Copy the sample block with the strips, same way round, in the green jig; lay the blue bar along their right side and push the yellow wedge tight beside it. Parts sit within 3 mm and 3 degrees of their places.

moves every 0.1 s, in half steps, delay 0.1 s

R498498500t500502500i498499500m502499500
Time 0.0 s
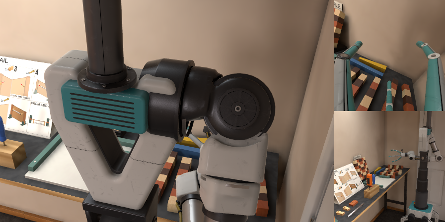C532 R542667488510515598598516488175t500404700i583548700m417548700e520663328

Rt500505500i495497501m505497501
Rt500517504i480488506m520488506
Rt500518504i480488505m520488505
Rt500517503i480488505m520488505
Rt500511501i480489503m520489503
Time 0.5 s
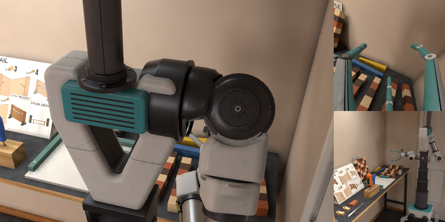C532 R542667487510514598598516488141t500420703i566538705m434538705e520663328

Rt500509500i480489502m520489502
Rt500508499i480489500m520489500
Rt500508499i480488499m520488499
Rt500508499i482490498m518490498
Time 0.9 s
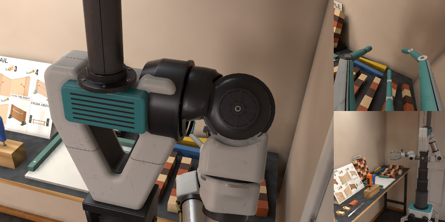C532 R542667487510514598598516488093t500435704i541523707m459523707e520663328

Rt500509498i486492497m514492497
Rt500508498i491495497m509495497
Rt500508498i493496497m507496497
Rt500507498i494496496m506496496
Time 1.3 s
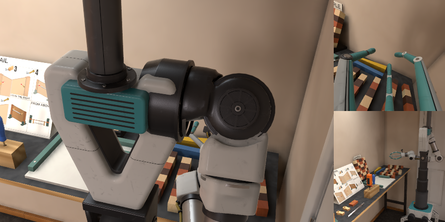C532 R542667487510514598598516488055t500446701i521512704m479512704e520663328

Ri495497497m505497497
Ri497498498m503498498
hold
hold
R496498501
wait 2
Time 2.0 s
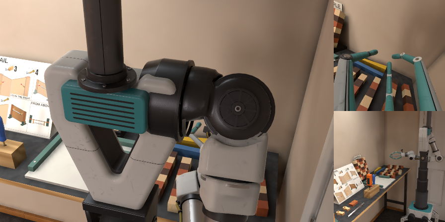C532 R542667487510514598598516488039t500453699i514508700m486508700e520663328

hold
hold
B500503501
B500511504
B500522508
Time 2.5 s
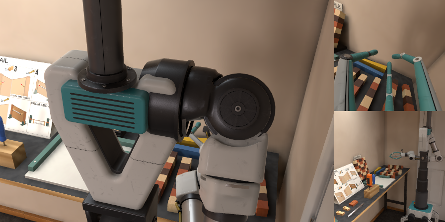C532 R542667488510514598598516488039t500453699i514508700m486508700e519663328

B500534512
B501545515
B501553518
B500560521
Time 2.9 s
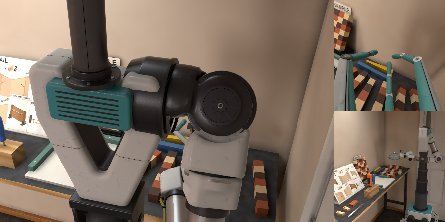C532 R527667493507514599598516491039t500453699i514508700m486508700e508664333

B500565524
B500568525
B500569525
B500569525
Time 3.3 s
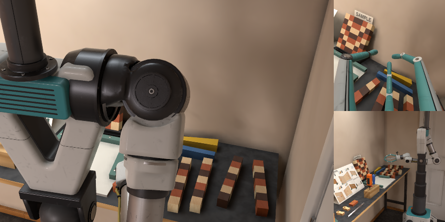C532 R492667502500514599599515497039t500453699i514508700m486508700e485664342

B500567524
B500563523
B500558520
B500550518
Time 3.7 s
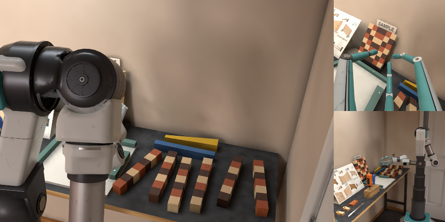C532 R456667510493515599599515504039t500453699i514508700m486508700e461663349

B500541515
B500530511
B500519507
B500508503
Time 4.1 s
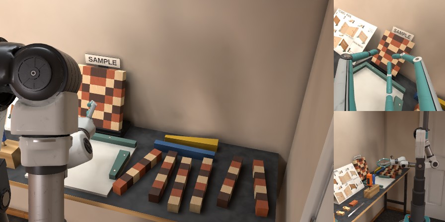C532 R433667513489515598598515509039t500453699i514508700m486508700e446663352

hold
hold
hold
hold
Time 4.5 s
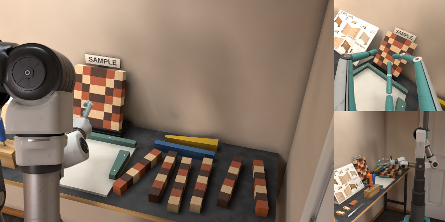C532 R432667513489514598598516509039t500453699i514508700m486508700e445663353

hold
hold
hold
hold
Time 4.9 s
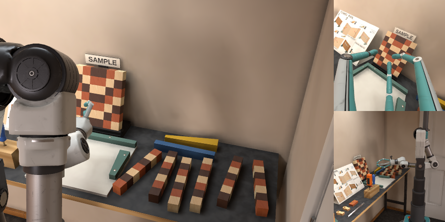C532 R432667513488514598598516509039t500453699i514508700m486508700e444663353

hold
R504500499498500500500
R513504494496502499500
R538514485490506499500
R566526476482512496500
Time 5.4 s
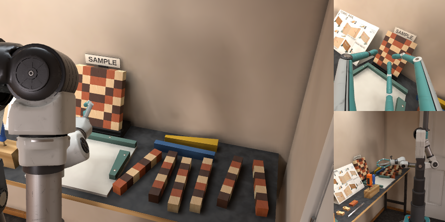C532 R432667513489515598598516509039t500453699i514508700m486508700e445663353

R595540464473518494500
R621548455464522495500e564480474
R636552449460524495500e580478476
R645552444458526495500e591476480
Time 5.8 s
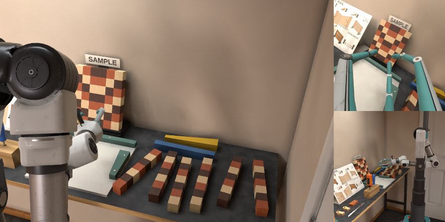C532 R445673508496527596599514500039t500453699i514508700m487508700e450661349

R647552443456524496500e597472485
R647550441456522496500e607466488
R647548439458518496500e618456489
R647548439458514496500e629444489
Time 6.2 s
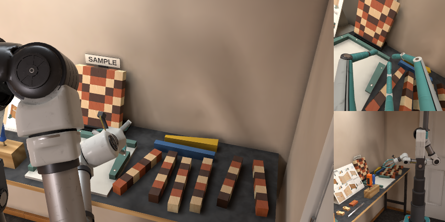C532 R469683499508548588598511485039t500453699i514508700m487508700e465657346

R648546437458510496500e638430490
R650544437458506498500e642416494
R650544433458504498500e642402494
R648542435460502499500e633394497
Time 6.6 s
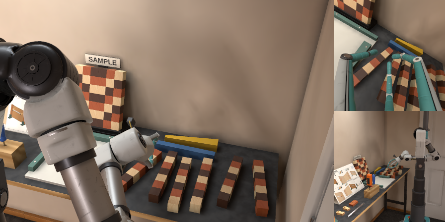C532 R493692488514565574597506477039t500453699i514508700m487508700e486647344

R633536439466500500500e617396501
R614530448472498500500e594406504
R581520464480498499500e566430505
R550512476486500500500e542454505
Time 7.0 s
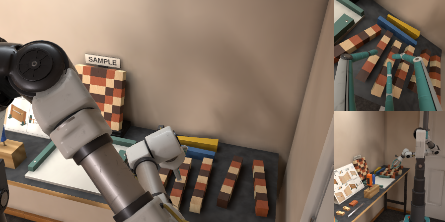C532 R514700477513578561597501476039t500453699i514508700m487508700e504632343

R524506489
hold
hold
hold
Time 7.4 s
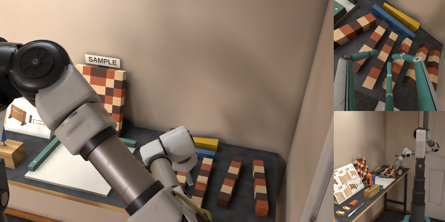C532 R521702474513582556597501477039t500453699i514508700m487508700e509626343

R498498500
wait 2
R498504500
R500512502
R501532506
R501550510
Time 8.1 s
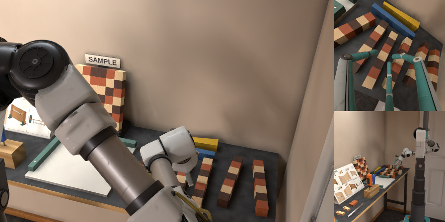C532 R521702473513582556597500476039t500453699i514508700m487508700e509627344

R500562512
R500564512e489532519
R501550508e494522515
R499532506
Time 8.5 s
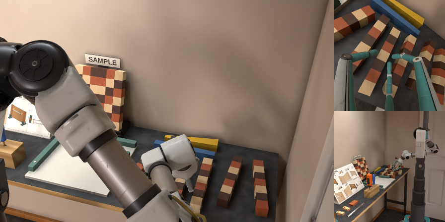C532 R522711475513582556597500476039t500453699i514508700m487508700e507632346

hold
hold
hold
hold
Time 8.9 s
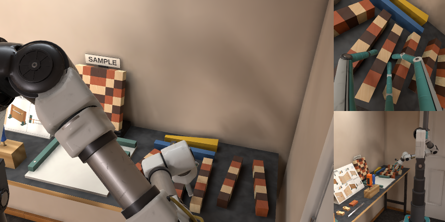C532 R522716476513582556597500476039t500453699i514508700m487508700e506633347

Rt500515501
hold
R498498500t500515500
Rt500517498
Rt500520496i500498499m500498499
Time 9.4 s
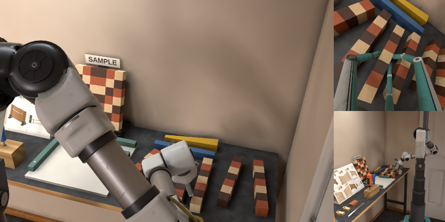C532 R522716476513582556597500476032t500465701i513509700m487509700e506633347

Rt500521495i500495499m500495499
Rt500521495i499490498m500491498
Rt500521494i499485497m501485497
Ri498482496m501482496
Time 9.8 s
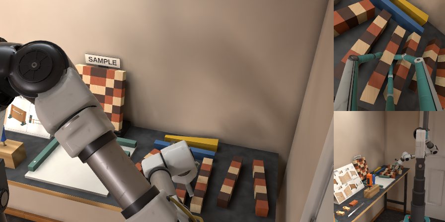C532 R522716476513582556597500476031t500471700i514513700m486513700e506633347

hold
hold
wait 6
R496492501
R496482501
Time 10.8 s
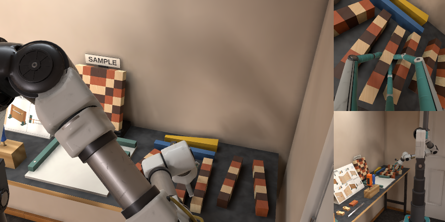C532 R522716476513582556597500476030t500469700i514511699m486511699e506633347

R498460502
R496438501
R481422504e523470495
R458418511e518480500
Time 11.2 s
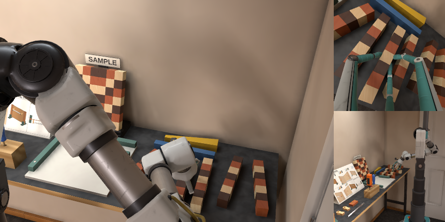C532 R522711476513582556597500476030t500469700i513510699m486510699e507632347

R418432524e504512517
R378452536500502500500e485548536
R344472548e466580558
R325486554e452600574
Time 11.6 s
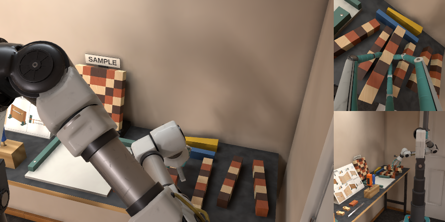C532 R512701479513582556597500476030t500469700i513510699m486510699e508632348

R317492557500502500500e436610586
R315494558e421612596
R313494558502502500500e406608603
R313494558e391602605
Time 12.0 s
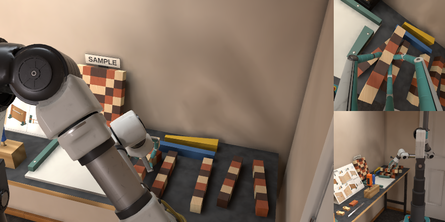C532 R486700487515582555597500475030t500469700i513510699m486510699e499649361

R311496558502502502500e381592605
R311496558e371582606
R311494558e365568605
R311494556500500502500e361554603
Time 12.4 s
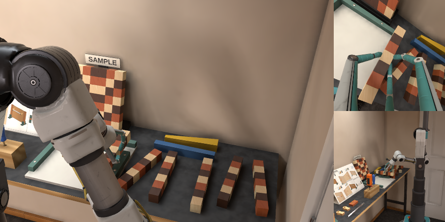C532 R457700497516582555596500473030t500469700i513510699m486510699e480665378

R313494556e360540599
R315496554500502502500e362526595
R332496550e374514582
R355500543e394504569
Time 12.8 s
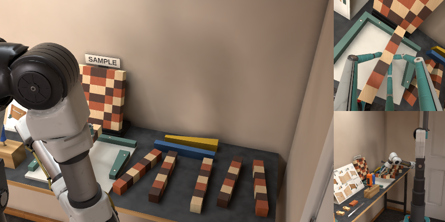C532 R428700506516582555596500473030t500469700i513510699m486510699e458673394

R397504529502500500500e428500545
R437510516e461498523
R469510506e485500508
R488508500e496500501
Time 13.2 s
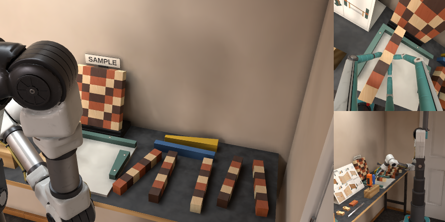C532 R410701512516582555596500472030t500469700i513510699m486510699e444674403

hold
R498500498
hold
hold
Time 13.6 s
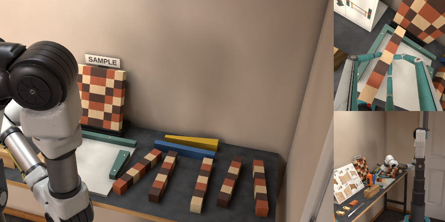C532 R408702513516582555596500472030t500469700i513510699m486510699e444674403

hold
hold
R499498496
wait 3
R499502496
R501510496
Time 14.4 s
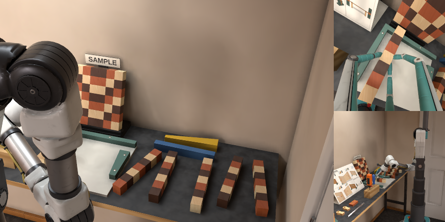C532 R408702513516582555596500472030t500469700i513510699m486510699e444674403

R501528496
R500542498500498498500e517498490
R500550500e517498492
R500548502e517498496
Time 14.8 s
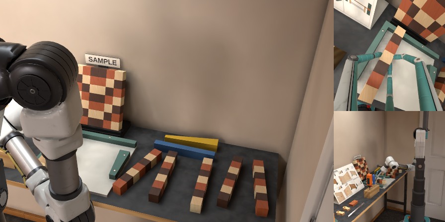C532 R409707512516582555596500472030t500469700i513510699m486510699e445674401

R501536506
R501520508
hold
R499500504
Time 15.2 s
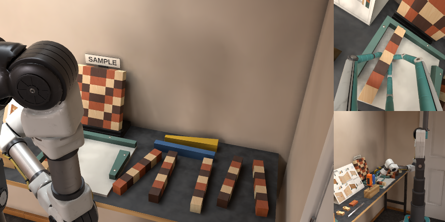C532 R409713513516582555596500473030t500469700i513510699m486510699e447674401

hold
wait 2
Rt500485500i500496501m501497501
Rt500484500i500494501m502495501
Rt500483500i500493501m502494501
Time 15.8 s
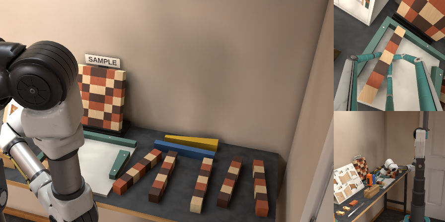C532 R409713514516582555596500473031t500469700i513510699m486510699e447674401

Rt500488499i500497500m501498500
Rt500498499i500500499m500501499
Rt500501500i499505498m499503499
Rt500503501i500504500
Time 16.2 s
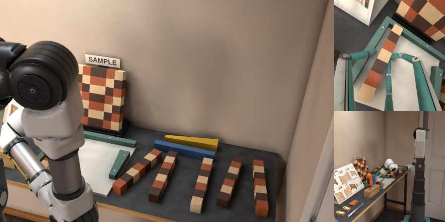C532 R410713514516582555596500473038t500451699i513504699m488505699e447674401

Rt500504501
hold
Rt500501500
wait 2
R502496502503500508500
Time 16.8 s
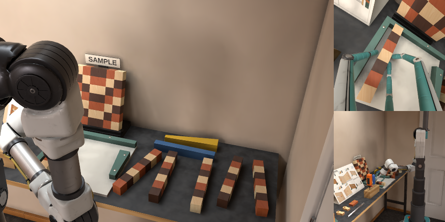C532 R409713514516582555596500473038t500455700i514508700m487507699e447674401

R507492507506502519500
R514486514509502536500
R518482518512502546500
R512482520511502542500e542498471
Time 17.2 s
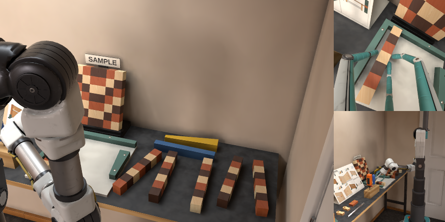C532 R410712516507581558595511472038t500455700i514508700m487507699e449674399

R498486516509502527500e524498487
R480490514
R468496512
R470496510502500502500
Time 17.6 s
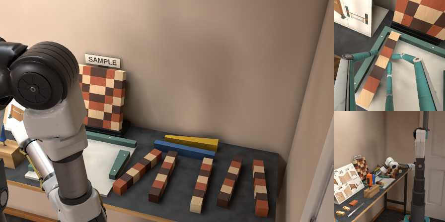C532 R409710519495579561592527472038t500455700i514508700m486508699e453674396

Rm501498501
R494498501
R504498499m501497501
R515498494m501497499
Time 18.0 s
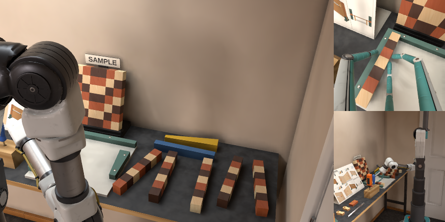C532 R407710520495579561592528472038t500455700i514508700m487508700e451674398

R521498493m501498498
R517498492m500501499
Rm499502500
hold
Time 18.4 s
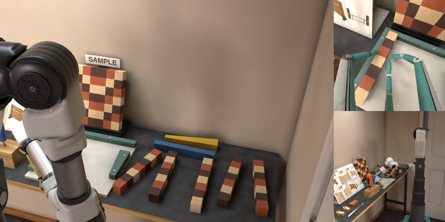C532 R409710519495579561592528472037t500455700i514508700m488506699e452674396

R500498498
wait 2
R498492498
R498484498
R500466498e505500509
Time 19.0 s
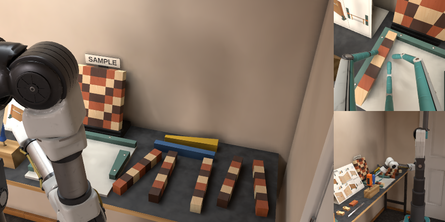C532 R410710519495579561592528472037t500455700i514508700m487507699e453674396

R507452495500502498500e507500509
R530450484503504496500e517500496
R562458470503510490500e528498473
R603474451504516486500e548494444
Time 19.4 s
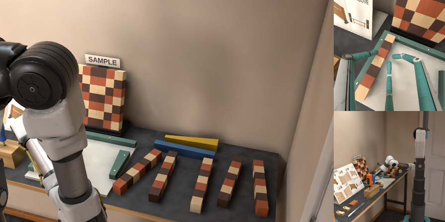C532 R411704518496579562592527472037t500455700i514508700m487507699e453674397

R633486437507520481500e563486422
R653494427507524479500e546482397
R663498425507524477500e537478386
R665498423505526474500e537472388
